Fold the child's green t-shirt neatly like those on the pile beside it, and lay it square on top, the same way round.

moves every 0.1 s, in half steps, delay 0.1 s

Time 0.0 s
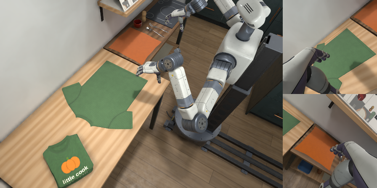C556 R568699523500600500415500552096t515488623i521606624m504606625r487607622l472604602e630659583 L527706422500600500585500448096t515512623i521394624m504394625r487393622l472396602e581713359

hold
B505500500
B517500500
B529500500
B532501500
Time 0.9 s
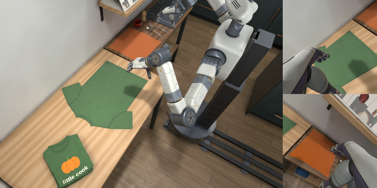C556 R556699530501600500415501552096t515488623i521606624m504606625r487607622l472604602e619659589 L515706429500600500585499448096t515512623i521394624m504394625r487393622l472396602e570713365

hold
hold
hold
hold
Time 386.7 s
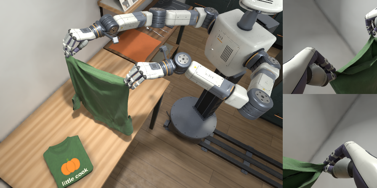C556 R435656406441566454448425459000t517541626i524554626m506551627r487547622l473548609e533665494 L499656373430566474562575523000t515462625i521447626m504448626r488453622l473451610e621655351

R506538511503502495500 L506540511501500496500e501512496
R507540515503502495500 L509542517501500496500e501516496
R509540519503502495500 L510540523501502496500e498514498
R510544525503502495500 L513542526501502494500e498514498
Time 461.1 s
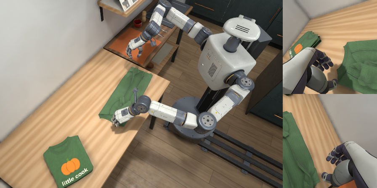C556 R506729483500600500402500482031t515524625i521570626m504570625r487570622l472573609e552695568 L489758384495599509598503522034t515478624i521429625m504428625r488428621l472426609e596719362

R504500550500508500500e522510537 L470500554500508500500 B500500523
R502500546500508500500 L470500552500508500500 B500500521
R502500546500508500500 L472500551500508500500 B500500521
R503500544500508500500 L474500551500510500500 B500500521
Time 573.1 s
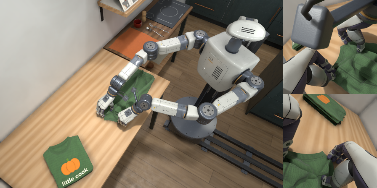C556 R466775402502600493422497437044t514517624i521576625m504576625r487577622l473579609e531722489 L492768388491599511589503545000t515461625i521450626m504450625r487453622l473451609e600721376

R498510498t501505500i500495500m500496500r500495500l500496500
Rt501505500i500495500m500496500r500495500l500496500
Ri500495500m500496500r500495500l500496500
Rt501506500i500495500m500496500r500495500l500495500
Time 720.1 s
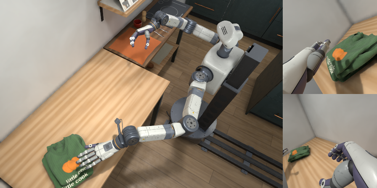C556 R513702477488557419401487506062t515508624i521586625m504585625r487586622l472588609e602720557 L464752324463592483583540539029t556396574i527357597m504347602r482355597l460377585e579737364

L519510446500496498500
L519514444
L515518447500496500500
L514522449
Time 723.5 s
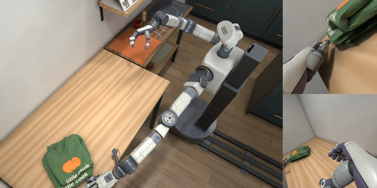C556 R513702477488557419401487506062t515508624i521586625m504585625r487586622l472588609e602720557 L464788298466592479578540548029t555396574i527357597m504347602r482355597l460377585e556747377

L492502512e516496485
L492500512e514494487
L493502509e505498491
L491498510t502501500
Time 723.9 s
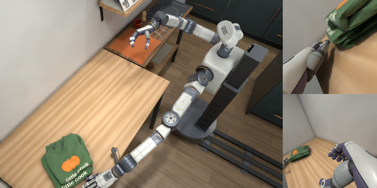C556 R513702477488557419401487506062t515508624i521586625m504585625r487586622l472588609e602720557 L463789300467592479578539548029t554396574i527357597m504347602r482355597l460377585e559746375

L491500510
L492500512
L493502509t501500500
L495502509
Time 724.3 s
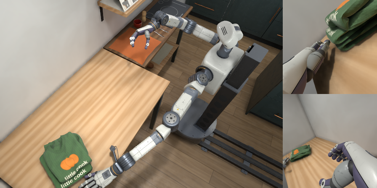C556 R513702477488557419401487506062t515508624i521586625m504585625r487586622l472588609e602720557 L461789302466592479578540548029t555396574i527357597m504347602r482355597l460377585e560746374

L495500507
L495500507t502501500
L495500507
L497500505
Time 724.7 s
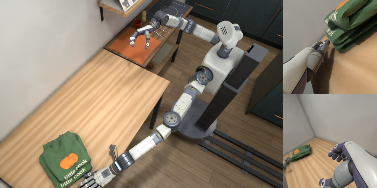C556 R513702477488557419401487506062t515508624i521586625m504585625r487586622l472588609e602720557 L460789304466592479578540548029t555396574i527357597m504347602r482355597l460377585e560746374

hold
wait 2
L505494495
L511486490
L516478487t500500501
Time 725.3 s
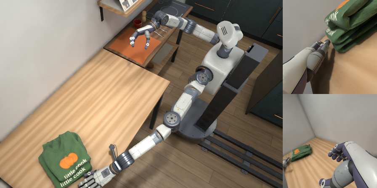C556 R513702477488557419401487506062t515508624i521586625m504585625r487586622l472588609e602720557 L460788304466592479578539548030t556396574i527357597m504347602r482355597l460377585e561745374

L516474489t499500500
L514468489
L511462492498500502500t501500500
L506458497t498499500
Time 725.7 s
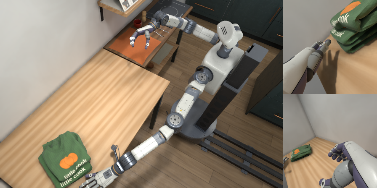C556 R513702477488557419401487506062t515508624i521586625m504585625r487586622l472588609e602720557 L464782301467592479578540548030t557397574i527357597m504347602r482355597l460377585e565743371

L502452502t499499500
L497448509500500502500
L492446513498500502500
L490446516t501500500
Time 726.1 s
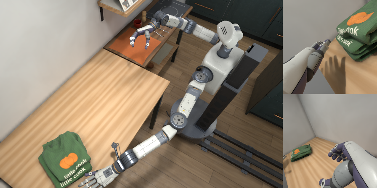C556 R513702477488557419401487506062t515508624i521586625m504585625r487586622l472588609e602720557 L464772302465591478578541548029t556396574i527357597m504347602r482355597l460377585e567739369

L489448520498500502500
L488450526t499500500
L487454531t497499500
L485458533t496499500
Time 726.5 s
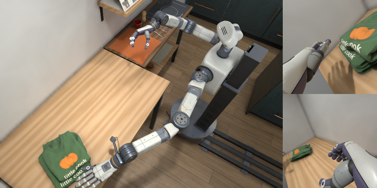C556 R513702477488557419401487506062t515508624i521586625m504585625r487586622l472588609e602720557 L461761306464591477577542548030t557397574i527357597m504347602r482355597l460377585e569735369

L487462533498500502500t499499500
L488466535
L489468534
L488472535500502502500
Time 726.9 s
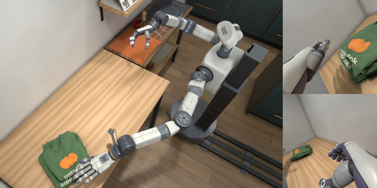C556 R513702477488557419401487506062t515508624i521586625m504585625r487586622l472588609e602720557 L459754312463590477577543547029t555396574i527357597m504347602r482355597l460377585e570733368

L487476533
L489480530
L490482528498500500500
L492482526498500502500
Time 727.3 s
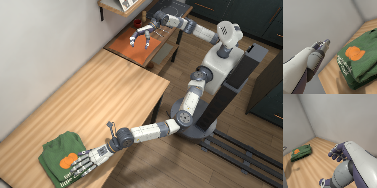C556 R513702477488557419401487506062t515508624i521586625m504585625r487586622l472588609e602720557 L457748320462590477577544547029t555396574i527357597m504347602r482355597l460377585e570731368

L493486521
L496492513
L499496504
hold
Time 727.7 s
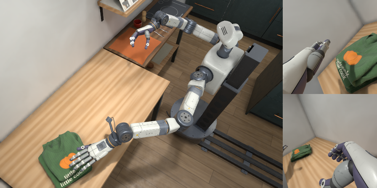C556 R513702477488557419401487506062t515508624i521586625m504585625r487586622l472588609e602720557 L455746323462589476576545547029t555396574i527357597m504347602r482355597l460377585e571730368

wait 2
Lt503502501i500501502
Lt519519511i498508509m500506506r501502503
Lt522547530i496522520m500517514r502509509l502503504
Lt500575543i495531523m500529518r504521518l505505507
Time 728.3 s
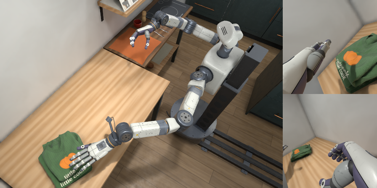C556 R513702477488557419401487506062t515508624i521586625m504585625r487586622l472588609e602720557 L456746323462589476576545547035t567406580i526362603m504351606r482357599l460377586e571730368

Lt457589540i497524516m500537516r504531519l508511512
Lt444571521i498516508m500528509r503521512l509513511
Lt459540505i499508504m500516504r502516507
Lt482519497m500506501r501508503
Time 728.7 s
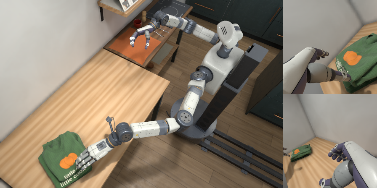C556 R513702477488557419401487506062t515508624i521586625m504585625r487586622l472588609e602720557 L456746323462589476576545546095t530500626i521391623m504390625r487386619l470390598e571730368

Lt492508498m500502500l501502502
L498500500498502498500t493488500i500512501m500513500r500514500l502512507
L496502499493504497500t495489501i500512501
L494502499489506498500t497487501i500512500m500511500r500512500
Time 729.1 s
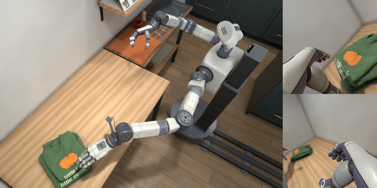C556 R513702477488557419401487506062t515508624i521586625m504585625r487586622l472588609e602720557 L455746323462589476577545545090t516506624i521402626m504400626r488400622l472399604e570730369

L494502499487506496500i500510500m500511500r500513500l500506503
L494502499487508496500i500511500m500511500r500513500l500510503
L494504499485510496500t500498498i500511500m500512500r500512500l500517502
L493504497485510494500t500493499i500510500m500511500r500505500
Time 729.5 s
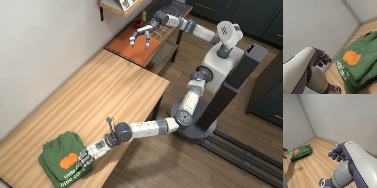C556 R513702477488557419401487506062t515508624i521586625m504585625r487586622l472588609e602720557 L454746323463588470580547538067t515496625i521415626m504413626r488414621l472408608e570730369

L491504497483510495500t500491500i500505500m500505500r500505500l500504500
L489502498483512495500t500489500i500503500m500504500r500504500l500501500
L491502497481512493500t500497500i500503500
L491502497481512493500t501490499i500508499m500506499
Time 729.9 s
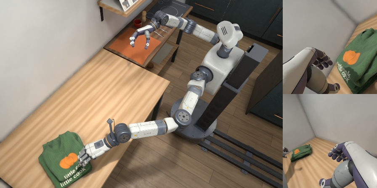C556 R513702477488557419401487506062t515508624i521586625m504585625r487586622l472588609e602720557 L452747322463585463584547526049t515487625i521423626m504422626r488422621l472420609e569731369

L491504497479512493500t500498500i500502500m500502500
L489506498479514493500t501489498i500503499m500503499
L489504498479514493500t500501500i500496500m500498500
L489504498477514494500
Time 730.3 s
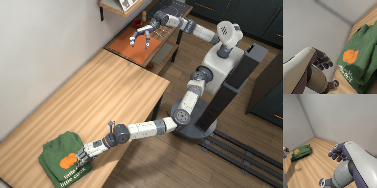C556 R513702477488557419401487506062t515508624i521586625m504585625r487586622l472588609e602720557 L451747321464581454588546512038t515480624i521428625m504426625r488423622l472421609e567731370

L489504498477514494500
L489504496476516492500
L489506496476516492500
L489506496477514494500
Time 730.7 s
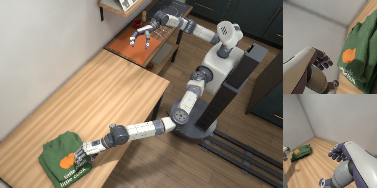C556 R513702477488557419401487506062t515508624i521586625m504585625r487586622l472588609e602720557 L448748320462573444591541492042t515482624i521425625m504425625r488423622l472421609e565732371

L489506498477514494500
L491504497477514494500
L491504495476514492500
L489504496478514491500
